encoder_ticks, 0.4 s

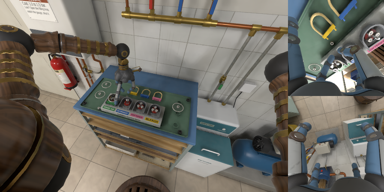R joints 1 96 83 95 -96 -97 -130, 516 -705 259, 0 0 -100, 84 54 0, 195, tips 0 -110 179, 109 0 179, 0 109 179, -109 0 179. L joints 57 101 -108 106 -79 74 -46, 629 333 95, -11 0 -99, -1 -100 0, 21, tips 0 20 179, 138 0 164, 0 -20 179, -138 0 164. Torso joints 344. Base. Camera 111 24 706, 63 21 -75, 32 -95 0
2065,3138,2990,3132,951,949,566,195,0,-110,179,109,0,179,0,109,179,-109,0,179,2691,3198,821,3253,1146,2892,1528,21,0,20,179,138,0,164,0,-20,179,-138,0,164,344,0,0,2048

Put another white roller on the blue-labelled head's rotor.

2065,3139,2990,3133,951,949,564,195,0,-110,179,109,0,179,0,109,179,-109,0,179,2679,3168,793,3219,1118,2876,1504,21,0,21,179,145,0,158,0,-20,179,-145,0,158,344,0,0,2048
